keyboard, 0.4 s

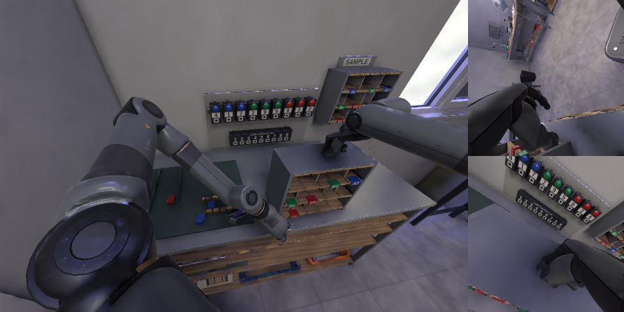R 357 363 451, -3 99 -16, -5 15 99, 0, tips 37 65 99, 25 45 63, 6 40 65, -13 37 59. L 163 566 301, 38 80 47, -65 -13 75, 29, tips 16 -15 124, 26 -78 125, 6 -44 75, -13 -40 67. Base. Head 37 38. Camera 643, 0 61 79, 100 0 0

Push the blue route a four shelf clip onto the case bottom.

R> thumb 1 1 0 L> a39 f9 w3 k3 e27 j8 x1
